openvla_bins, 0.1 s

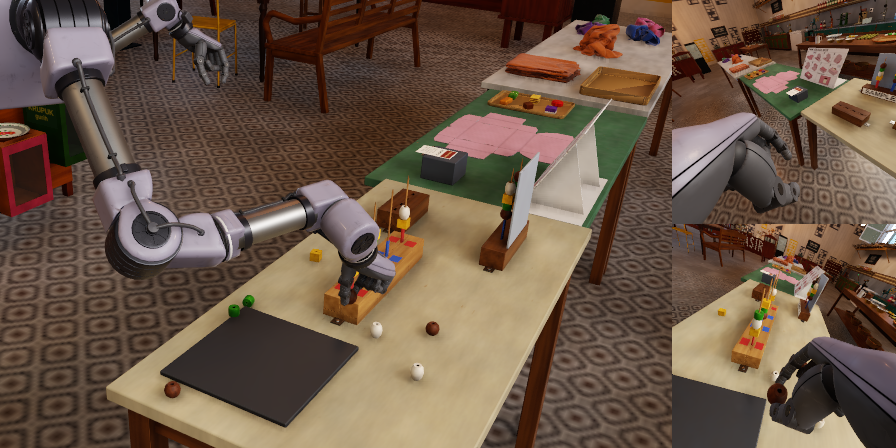R 30 129 1384, -26 80 54, 65 -27 71, 12, tips 15 28 124, 22 64 126, 5 45 63, -12 42 57, -28 40 52. L -316 -377 1971, 17 98 14, -69 22 -68, 18, tips 15 -24 124, 22 -69 126, 5 -44 74, -11 -40 66, -27 -38 59. Base. Camera 857, 6 -90 -43

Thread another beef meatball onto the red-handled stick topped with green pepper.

132 114 138 128 128 128 0 128 128 128 128 128 128 128 128 128 128 128 128 128 128 128 128 128 128 128 128 128 47 128 128 128 128 128 128 128 128 128 128 128 128 128 128 128 128 128 128
